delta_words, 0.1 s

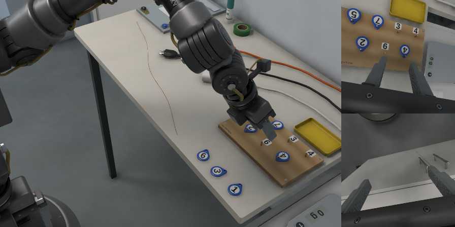R -280 637 355, 0 100 0, 84 0 54, 110. L 211 654 639, 49 87 8, 47 -19 -86, 44. Camera 755, 0 69 73, 100 1 0

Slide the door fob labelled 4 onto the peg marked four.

R right 0 L right 28 down 13 near 7 tipaway 7 cw 12 tipright 4
